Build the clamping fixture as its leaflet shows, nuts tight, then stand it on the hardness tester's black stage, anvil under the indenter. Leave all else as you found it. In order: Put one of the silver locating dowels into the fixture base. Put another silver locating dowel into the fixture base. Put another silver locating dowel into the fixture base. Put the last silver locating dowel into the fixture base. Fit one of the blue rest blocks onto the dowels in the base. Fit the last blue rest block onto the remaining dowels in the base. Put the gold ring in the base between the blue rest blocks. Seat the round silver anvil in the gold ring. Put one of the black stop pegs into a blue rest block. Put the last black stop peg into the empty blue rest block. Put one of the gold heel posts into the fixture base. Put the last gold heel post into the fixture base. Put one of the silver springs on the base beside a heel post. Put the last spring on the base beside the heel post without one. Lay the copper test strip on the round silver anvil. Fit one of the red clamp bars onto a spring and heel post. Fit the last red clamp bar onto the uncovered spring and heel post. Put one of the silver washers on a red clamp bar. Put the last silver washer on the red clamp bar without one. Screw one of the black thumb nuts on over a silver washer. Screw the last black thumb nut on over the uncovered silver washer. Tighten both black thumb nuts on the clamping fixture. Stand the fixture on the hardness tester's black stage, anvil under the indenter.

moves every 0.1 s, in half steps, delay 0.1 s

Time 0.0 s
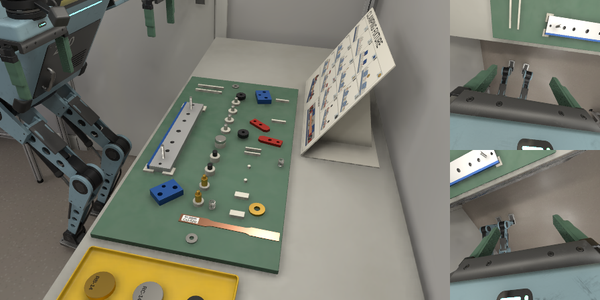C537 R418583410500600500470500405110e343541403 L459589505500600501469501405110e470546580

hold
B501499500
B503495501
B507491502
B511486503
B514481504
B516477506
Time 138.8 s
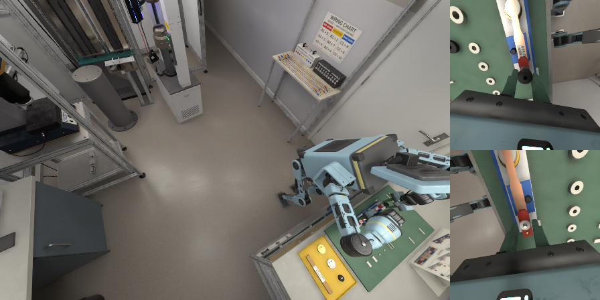C560 R743777275499600499546500411029e674718243 L795775303500600501495499600028e859699339

R521476492500496500500e518482502 L500512500
R544484483500494500500e537484500 L500512500
R567490477500490500504 L501510502
R587494470500488500500
R599496463500486500503
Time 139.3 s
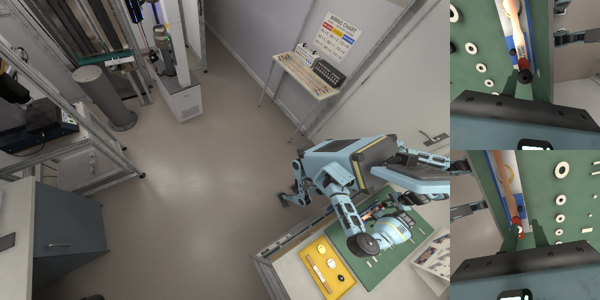C560 R754772271499600499551500414033e686716243 L795777302501600501495499600028e859701338

R602500464500486500500 L500504500
R604500463499486498500e584500514
R604500463499486498500
R599504463499486498504
R590512468499486498500
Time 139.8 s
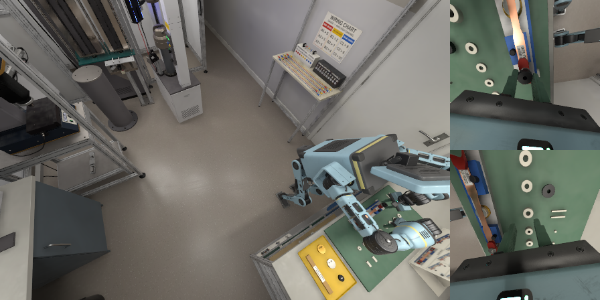C560 R782772261499600500562501422040e710717248 L795777302501600501495499600028e859700338

R570524474499490498500
R544540483499494498500
R520544490
R507534495
R500520497
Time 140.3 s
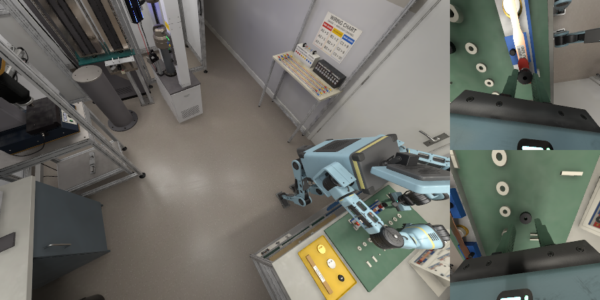C560 R796780256499600500567501426040e720724251 L795777302501600501495499600028e859700338

R500510500
R500504500
R500502500
hold
hold
hold
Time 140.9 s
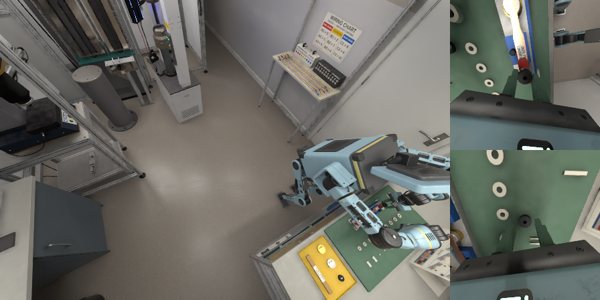C560 R796782256499600500567500426040e719724251 L795777302501600501495499600028e859700338

R499506498
R499512498e500498500
R500522500
R500528500
R498526501
R500516500499498498460
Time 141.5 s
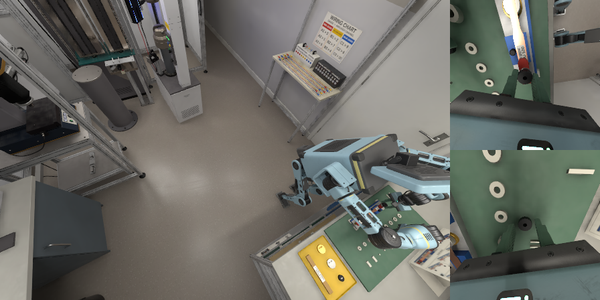C560 R796787256499600500567500426040e719726251 L795777302501600501495499600028e859700338

R500508500
R500502500500500500500
hold
L500504500500508500500
L500504500500548500500
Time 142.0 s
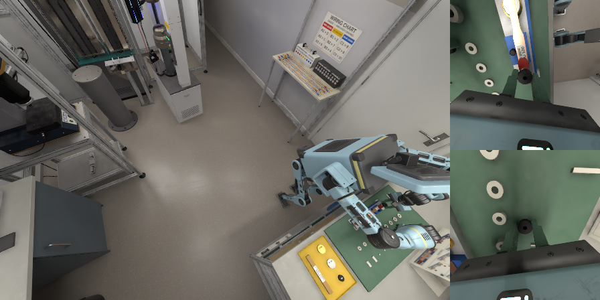C560 R796788256500600499568499426028e719727251 L795777302501600501495499600028e859700338

L500504500503592500500e506514498
R500494500 L500504500503612500500
R500484500 L500504500501618502500e506520498
R500466500 L500504500500616500500
R497454500500498500500 L500504500500616500500e503514498
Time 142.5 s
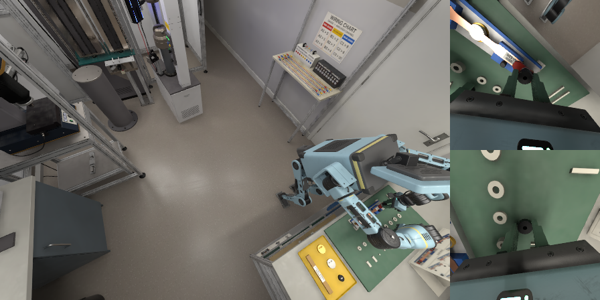C560 R796786256500600499568499426028e719725251 L795777302501600501575499566028e861705338

R487446502500482500500 L500504500503616500500
R474446509501462502500 L500504500502618499500
R457458516501438502500e463476487 L500504500500618500500e503518498
R444474521501418502500e450484482 L500504500501616502500
R435486522501408502500e444496481 L500504500503616500500
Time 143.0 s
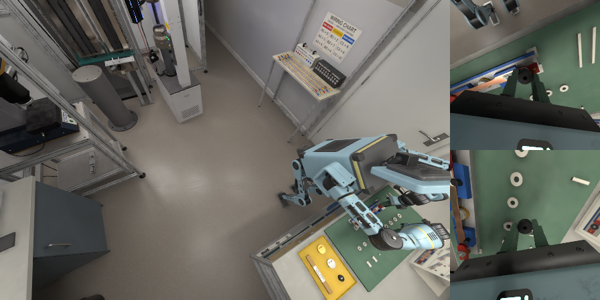C560 R788773259500600499589500455028e711719248 L795777302501600501593499464028e862709337

R435494522501406502500e443502482 L500504500502616499500
R438498523501406502500e445500485 L500504500501618502500
R436502524501406502500 L500504500501616502500
R436500524501406502500 L500504500501616502500
R435500522501404502500 L501504502503616500500e502514499
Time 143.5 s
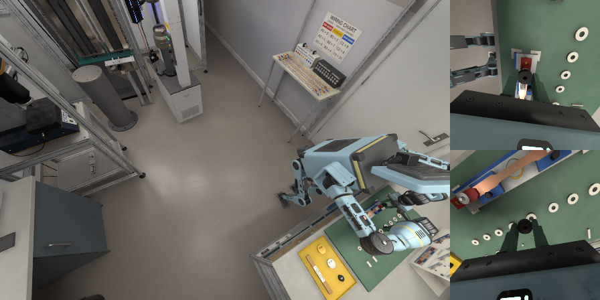C560 R770772265500600499591500542028e695720244 L795777302501600501511500401028e863713337

R435498522501406502500e445506492 L501504502502616499500
R435500522501406502500e445500495 L501504502502616499500
R438498523501406502500 L501504502503616500500
R438500523501406502500 L501504502503616500500
R444500521501416502500 L501504502502616499500e500514497
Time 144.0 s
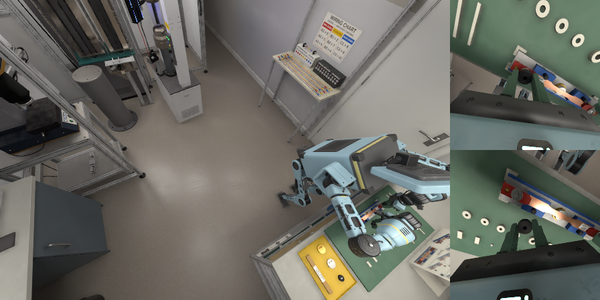C560 R753772272500600499524501597028e680722242 L795777302501600501417501445028e863716337

R453500517501432502500 L501504502502616499500
R468500513501452502500 L501504502502616499500e500510497
R483500507500472500500 L501504502502616499500
R492500503500488500500 L501504502502616499500e502508499
R497500500500496500500 L501504502502608499500
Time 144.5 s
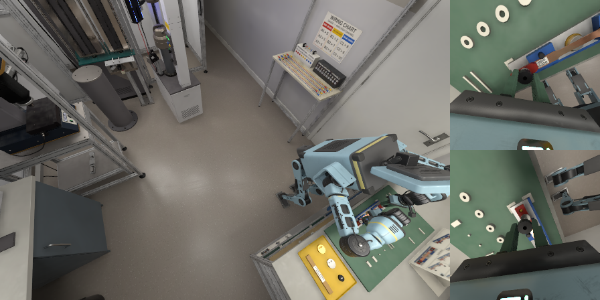C560 R743772275499600499476501597028e674724243 L795777302501600500413500549028e864719336

R500500500 L501504502502568499500
hold
hold
hold
hold
R500506500502500499500
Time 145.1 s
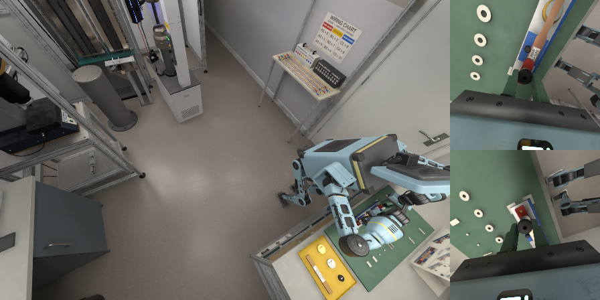C560 R743772275499600499475501597028e674724243 L795777302501600501439500579027e864720336

R501514502
R501516502502500499500
R500512500
R500512500
R500510500
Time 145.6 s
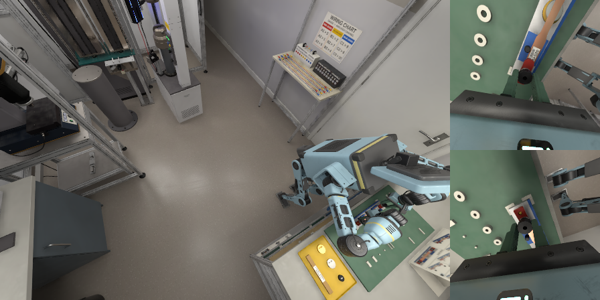C560 R743776275500600500475500597028e673726243 L795777302501600501439500579027e864720336

R500506500
hold
hold
L501504502500500500510
hold
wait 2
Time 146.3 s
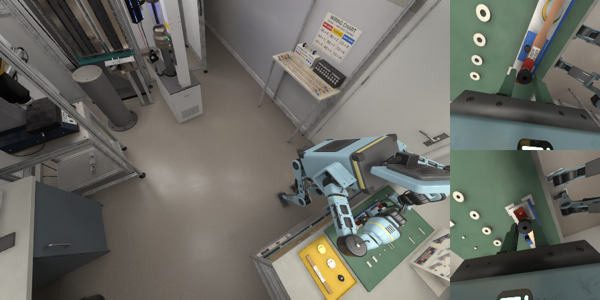C560 R743776275500600500475500597028e673726243 L795778303501600501439500579037e864720336

R500506500502526499500e496498501 L500500497500474500500
R500506500502572499500 L500500497500428500500e500490500
R500506500500604500500 L500500500500396500500
R500506500501616502500e500494500 L500498500500386500500e497488502
R500506500503616500500 L500498500500386500500
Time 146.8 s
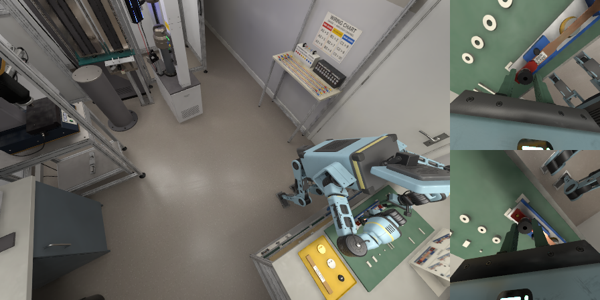C560 R743776275501600500531500595028e673725243 L795778303501600501406501533037e863718336

R500506500503616500500e498494501 L500500500500384500500
R500506500503618500500 L500500500500384500500
R500506500503618500500 L500500500497384500500e497482502
R500506500501616502500e500492500 L500500500497386500500
R500506500501616502500 L500498500500386500500
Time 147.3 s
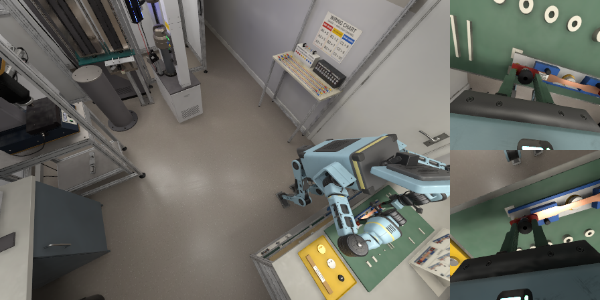C560 R743776275501600500599499517028e672723243 L795778303501600501427501432037e863714337

R500506500501618502500 L500498497500384500500
R500506500503618500500e498494501 L500502497500384500500
R500506500503616500500 L500500500497386500500
R500506500501616502500 L500500500499384498500e496482501
R500506500501618502500e500490500 L500500500500384500500
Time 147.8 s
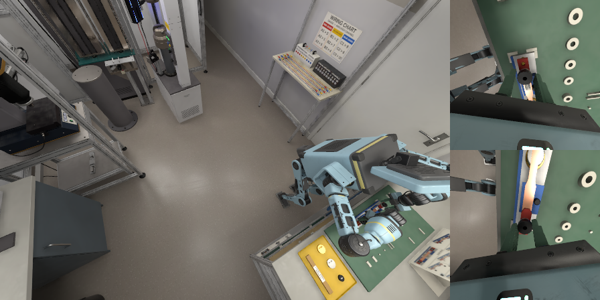C560 R743776275501600500560500420028e672721243 L795777303501600501527501404037e862711337

R500506500503618500500 L500500500498386501500
R500506500503616500500 L500500500497386500500
R500504500503616500500e501492502 L502500499499384498500e496484501
R500504500503618500500 L500498497500384500500
R500504500503616500500 L499498498500386500500
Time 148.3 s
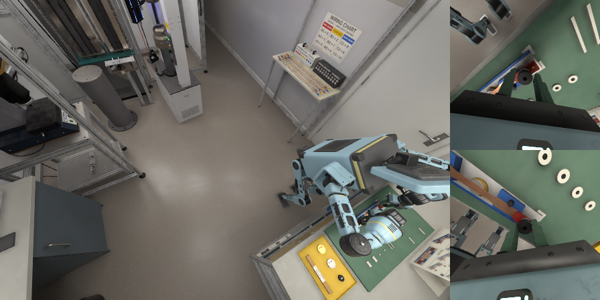C560 R743776275501600500457500410028e672718244 L795777303501600501598499480037e862708337

R500504500503616500500e501490502 L500500500500386500500e494480502
R500504500503616500500 L500500500499384498500
R500504500501618502500 L500500500499384498500
R500504500501618502500e501490502 L500500500498386501500e495484503
R500504500502616499500 L500500500498386501500
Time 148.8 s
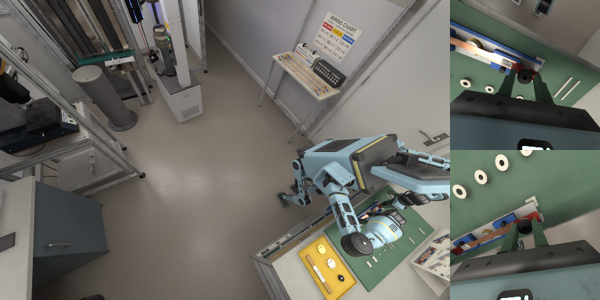C560 R743776275500600500400500497028e672715244 L795777303501600501563498578037e860703338

R500504500502616499500e501486504 L500500500500386500500
R500504500501590502510 L500500500500412500463
R500504500501544502509 L500498500499456498500
R500504500500512500500 L500500500
hold
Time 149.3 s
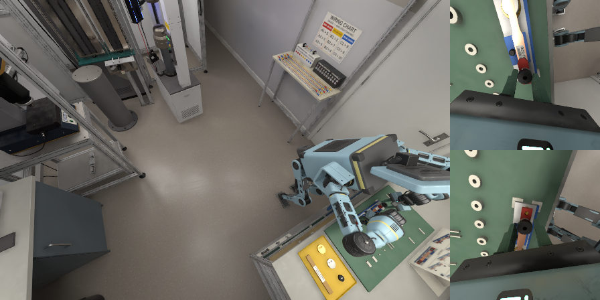C560 R743777275500600501424500565037e673713244 L795777303501600501495499600028e859700338

R500500500500476500500 L500500500500526500500
R500500500500428500500 L500500500501572502500e506510501
R500500500499396498500 L500500500503604500500
R500500500499386498500 L500500500502614499500
R500500500499384498500e499508498 L500500500502616499500e506516498
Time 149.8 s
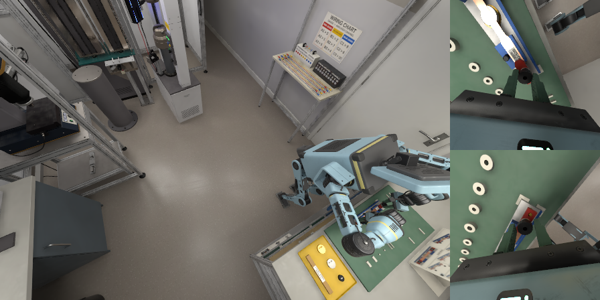C560 R743777276501600500401501514037e672716244 L795777303501600501550499587027e860704338

R500498500500384500500 L500500500503616500500
R500500500498384501500 L500500500503616500500e503512498
R500500500497386500500 L500500500502614499500
R500500500499386498500 L500500500502616499500
R500500500500384500500e499506498 L500500500502616499500e503512498
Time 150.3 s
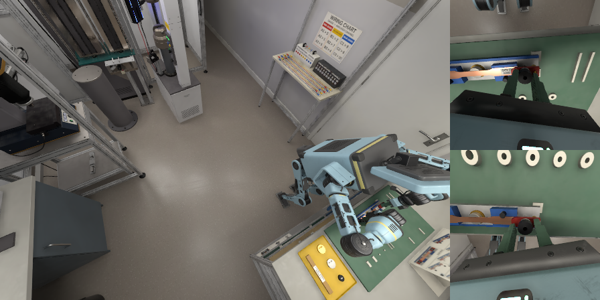C560 R743776275501600500442501418037e672719243 L795777302501600501600499496027e862708337

R500500500500384500500 L500500500502616499500
R500498500499386498500 L500500500502614499500
R500500500499386498500e500506500 L500500500502614499500e499510496
R500500500497384500500 L503500500502616499500
R500500500497384500500 L503500500502616499500
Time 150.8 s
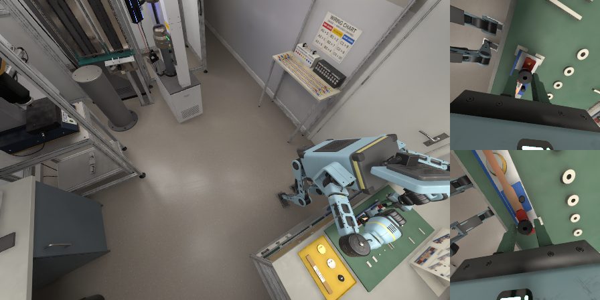C560 R743776275501600501546500411037e672721243 L795777302500600500542500409027e863712337

R500500500500384500500e500506500 L502500499502616499500e502508499
R500500500500386500500 L502500499502614499500
R500500500499386498500 L500500500502616499500
R500500500499384498500 L501500502502616499500e500512497
R500500500499384498500 L503500500502614499500
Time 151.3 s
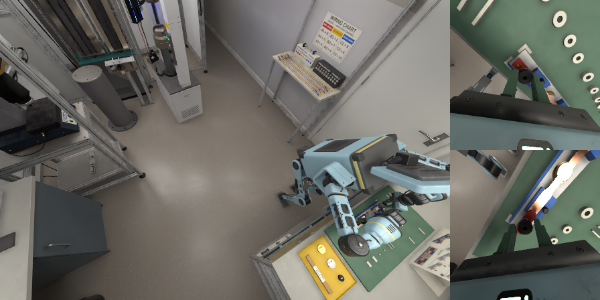C560 R743776275501600501600499500037e672723243 L795777302500600500439500421027e863716337

R500500500499384498500e500504500 L503500500502616499500e498506497
R500500500497386500500 L502500499502616499500
R502500499497386500500 L500500500500614497500
R500500500500386500500e503506500 L500500500500614497500e500510493
R500500500500384500500 L501500502502616499500
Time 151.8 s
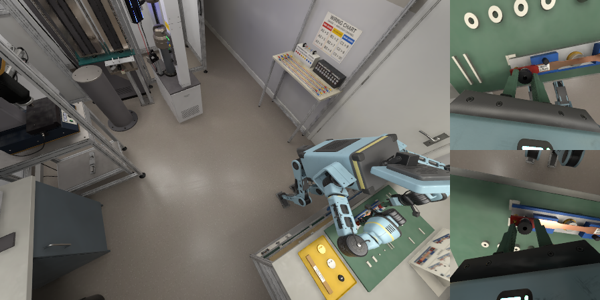C560 R743776275501600500546500589037e673725243 L795777302500600501402500518027e864719337

R500500500499384498500 L501500502502616499500e498504497
R500500500499410498500 L500500500500590497500
R500498500500458500500 L500500500500544497500
R500500500500490500500
hold
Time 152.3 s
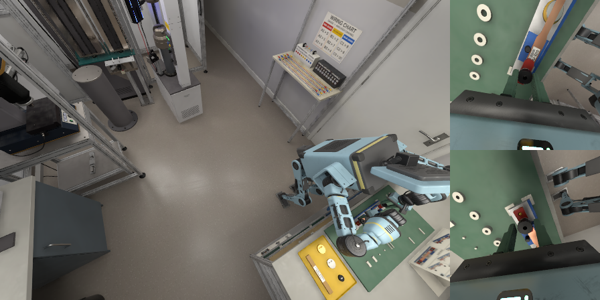C560 R743776275501600500475500597037e673727243 L795777302500600501439499579027e864720336

hold
R500500500500500500463 L500500500502500499510
hold
hold
hold
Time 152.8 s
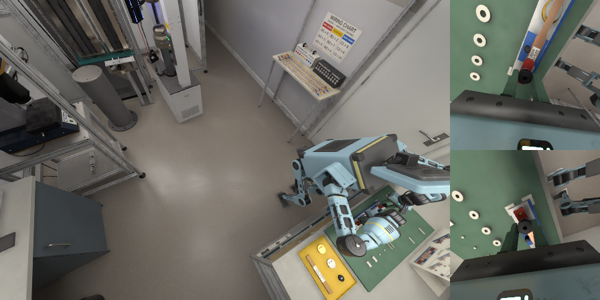C560 R743776275501600500474500597027e673727243 L795777302500600501439499580027e864720336

hold
hold
R500500500500528500500e497494500 L501500502499474498500
R500500500501574502500 L501500502499428498500
R500500500501604502500e500492500 L500500500498396501500e500490500
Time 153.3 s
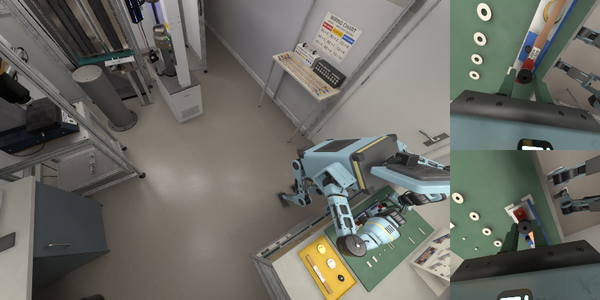C560 R743776275501600500490500600027e673726243 L795777303501600501428500569037e863719336

R500500500503612500500 L500500497498386501500
R500500500503616500500e498488501 L502500499500384500500e497488500
R500500500503616500500 L500500500500384500500
R500500500503616500500 L500500500499384498500
R500500500503614500500e498492501 L500500500499386498500e498486501
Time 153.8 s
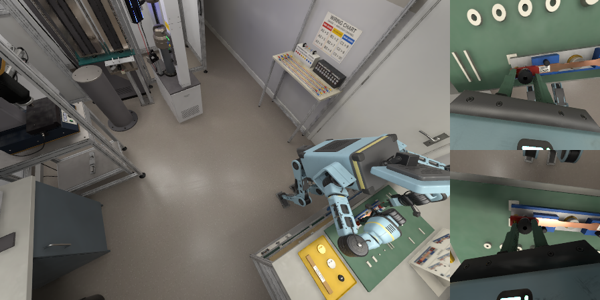C560 R743776275501600499583500556027e673724243 L795777302501600501405501469037e863717336

R500500500503616500500 L500500500498384501500
R500500500504616499500 L500500500498384501500e498484504
R500500500504616499500e497492502 L500502500500386500500
R500500500502616499500 L500500500499386498500
R500500500500614500500 L500500500499384498500
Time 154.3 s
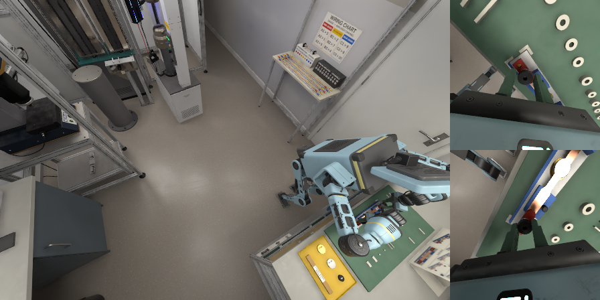C560 R743776275501600500588500452027e673721243 L795777302501600501483501401037e863713337

R500500500503616500500e496490501 L500500500498384501500
R500500500503616500500 L500498500498384501500e498486504
R500500500501616502500 L500498500499384498500
R500500500503614500500 L499500498499386498500e493484497
R500500500503616500500 L500502500500386500500
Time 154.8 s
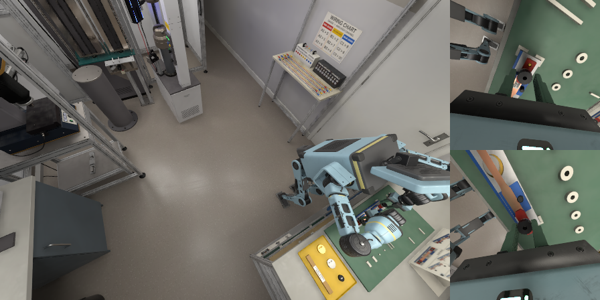C560 R743776275501600500498500400027e672719243 L795777303501600501580500440037e862710337

R500500500503616500500e501490502 L500500500498386501500e494484502
R500500500503616500500 L500500500497384500500
R500500500503614500500 L500500500499384498500
R500500500504614499500e497488502 L500500500500384500500e497484502
R500500500504616499500 L499500498500384500500
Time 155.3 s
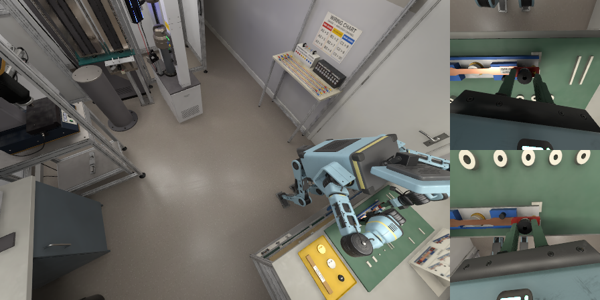C560 R743776275500600499411500455027e673716244 L795778303501600501590499543037e861706338

R500500500503616500500 L500500500500386500500e494480502
R500500500502616499500 L500500500500386500500
R500500500502616499500 L500498500499384498500
R500500500502590499510e497490502 L500500500499410498463
R500500500502542499500 L500500500500458500500
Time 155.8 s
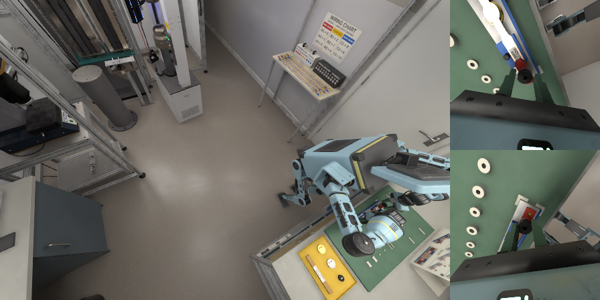C560 R743776275501600500418501557028e673714244 L795777303501600501505499600037e859701338

hold
L500500500
R500498500500474500500 L500500500500526500500
R500498500500428500500 L500500500500572500500e503506500
R500500500500396500500 L500500500501604502500
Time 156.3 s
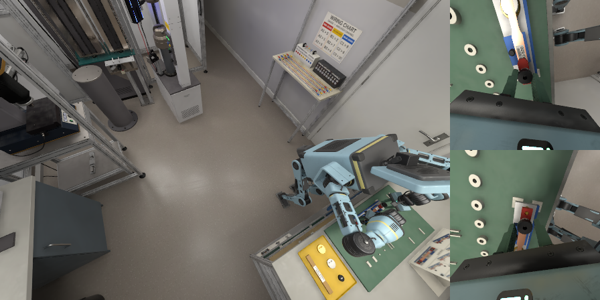C560 R743776275501600500415501553037e672714244 L795777302501600501510499599028e860702338

R500502500499386498500e499512498 L500500500501614502500
R500500500499384498500 L500500500502616499500
R500500500497384500500e502506499 L500500500502616499500e502512496
R500500500497384500500 L500500500503616500500
R500500500500386500500 L501500502501614502500
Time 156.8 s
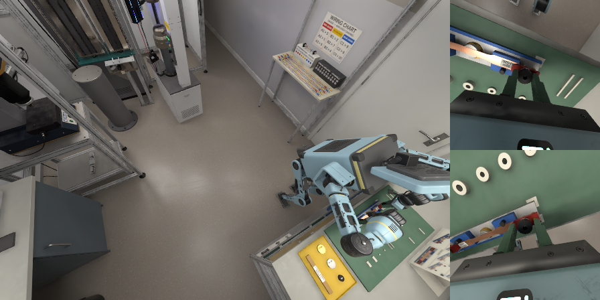C560 R743776275501600500413501450037e672717244 L795777302501600501593499538028e861707337

R500500500500386500500e499508498 L501500502500614500500e506512501
R500500500497386500500 L501500502500616500500
R500500500497384500500 L501500502503616500500
R501502502500384500500e502510499 L501500502503616500500e502510499
R500500500500384500500 L501500502503616500500
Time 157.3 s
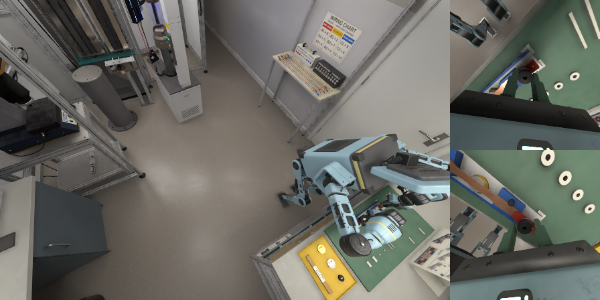C560 R743776275501600500504500400037e672720243 L795777302501600501576500435027e862711337

R500500500499384498500 L501500502503614500500
R500500500499384498500e500506500 L501500502503614500500e500512497
R500500500497386500500 L501500502503616500500
R500500500497386500500 L501500502503616500500
R501500502499384498500e502508499 L503500500503616498500e502512496
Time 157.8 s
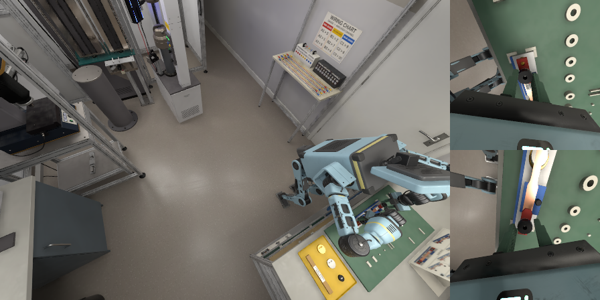C560 R743776275501600500591499458037e672723243 L795777302500600500478500403027e863715337

R500500500500384500500 L503500500503616498500
R500500500499386498500 L503500500503614498500e500506497
R502500499499386498500 L503500500503614498500
R500500500497384500500e502504499 L502500499503616498500e501506494
R500500500497384500500 L502500499503616498500
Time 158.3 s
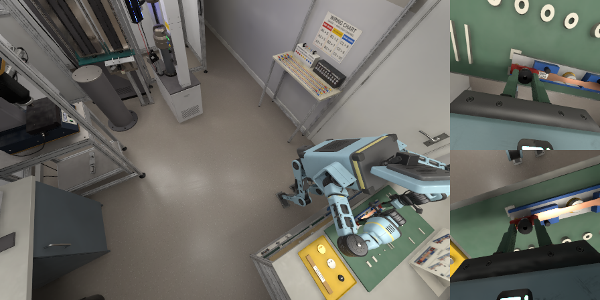C560 R743776275501600501579499561037e673724243 L795778303500600500403500475027e864718337

R500500500499384498500 L500500500502616499500e499506496
R500500500500386500500 L500500500502614499500
R500500500500386500500e503502500 L500500500502614499500
R501500502500412500500 L500500500502590499500
R500500500499456498500 L500500500502544499500
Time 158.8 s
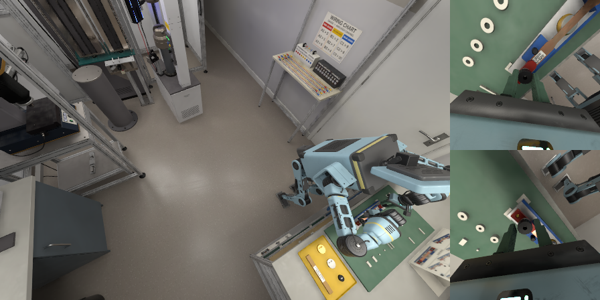C560 R743776275501600501485500599037e673726243 L795778302500600501431500572027e864720336

hold
R500500500500500500500
hold
R500500500500502500463 L500500500502500499510
hold
